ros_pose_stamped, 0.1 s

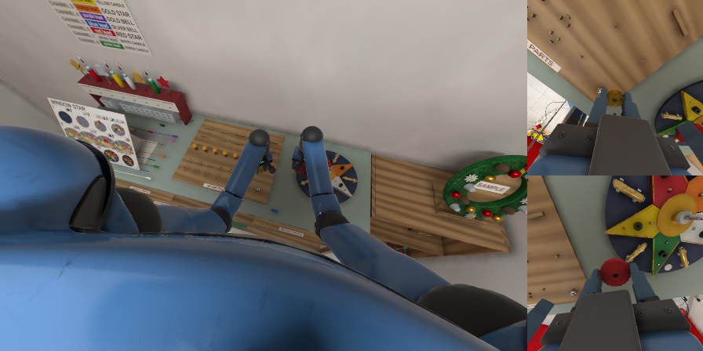R 547 -34 129, 0 0 -100, -1 -100 0, 52. L 486 143 126, 0 0 -100, 61 -79 0, 29. Base. Camera 91 18 881, 44 12 -89, 27 -96 0
right_pose: {position: {x: 0.5473, y: -0.0344, z: 0.1290}, orientation: {x: -1.000, y: 0.003, z: 0.001, w: 0.001}}
right_gripper: {position: 0.0524}
left_pose: {position: {x: 0.4863, y: 0.1425, z: 0.1261}, orientation: {x: -0.947, y: -0.320, z: 0.000, w: 0.000}}
left_gripper: {position: 0.0286}
base: {forward: 0.0000, left: 0.0000, turn_left: 0.000}

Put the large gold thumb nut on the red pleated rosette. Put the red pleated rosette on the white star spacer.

right_pose: {position: {x: 0.5471, y: -0.0348, z: 0.1291}, orientation: {x: -1.000, y: 0.003, z: 0.001, w: 0.001}}
right_gripper: {position: 0.0424}
left_pose: {position: {x: 0.4863, y: 0.1421, z: 0.1265}, orientation: {x: -0.947, y: -0.320, z: 0.000, w: 0.000}}
left_gripper: {position: 0.0000}
base: {forward: 0.0000, left: -0.0523, turn_left: 0.000}
